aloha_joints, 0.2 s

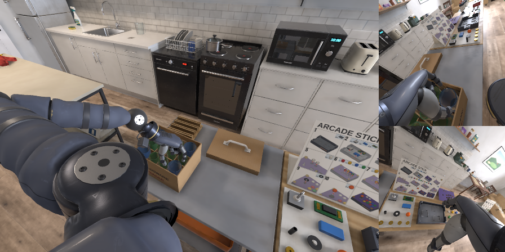R joints 108 57 -68 122 -95 101 -118, 451 -217 1270, 0 0 -100, 100 0 0, 96, tips 15 -12 123, 21 106 124, 4 106 125, -13 107 122, -28 104 102. L joints 78 122 -108 128 110 -33 -32, 268 406 955, -8 -19 -98, -93 37 0, 38, tips 15 -10 124, 15 -82 125, 6 -44 65, -10 -42 58, -22 -41 52. Torso joints 757. Base. Head 54 42. Camera 99 68 1475, 43 60 -67, 81 -58 0
[1.358, 2.122, -1.886, 2.234, 1.914, -0.579, -0.565, 0.40, 0.015, -0.010, 0.124, 0.015, -0.082, 0.125, 0.006, -0.044, 0.065, -0.010, -0.042, 0.058, -0.022, -0.041, 0.052, 1.893, 1.000, -1.186, 2.128, -1.661, 1.754, -2.056, 1.00, 0.015, -0.012, 0.123, 0.021, 0.106, 0.124, 0.004, 0.106, 0.125, -0.013, 0.107, 0.122, -0.028, 0.104, 0.102, 0.757, 0.000, 0.000, 0.000, 0.948, 0.733]

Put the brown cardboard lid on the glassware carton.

[1.356, 2.144, -1.828, 2.249, 1.933, -0.628, -0.548, 0.39, 0.015, -0.011, 0.124, 0.015, -0.083, 0.125, 0.007, -0.044, 0.071, -0.010, -0.041, 0.062, -0.021, -0.039, 0.057, 1.893, 0.998, -1.187, 2.126, -1.662, 1.754, -2.055, 1.00, 0.015, -0.012, 0.123, 0.021, 0.106, 0.124, 0.004, 0.106, 0.125, -0.013, 0.107, 0.122, -0.028, 0.104, 0.102, 0.757, 0.000, 0.000, 0.000, 0.946, 0.733]
